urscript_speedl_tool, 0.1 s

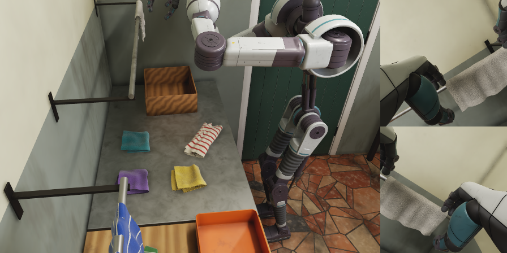R -161 506 1788, -54 84 -5, -84 -54 -8, 64, tips 21 16 153, 30 100 155, 5 100 154. L -151 505 1579, -52 85 -7, 85 53 9, 64, tips 21 -16 153, 30 -100 155, 6 -100 155. Base. Camera 1913, 0 60 80, 100 1 0

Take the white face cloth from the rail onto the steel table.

speedl(in_tool([-0.004, 0.012, -0.010, 0.00, 0.00, 0.00]), a=5) # right
rq_move(117) # right
set_thumb([0.000, 0.000, 0.000]) # right
set_index([0.000, 0.000, 0.000]) # right
set_middle([0.000, 0.000, 0.000]) # right
speedl(in_tool([0.029, -0.017, -0.017, 0.02, -0.02, -0.01]), a=5) # left
rq_move(118) # left
set_thumb([0.000, 0.000, 0.000]) # left
set_index([0.000, 0.000, 0.000]) # left
set_middle([0.000, 0.000, 0.000]) # left
set_base([0.000, 0.000, 0.00])
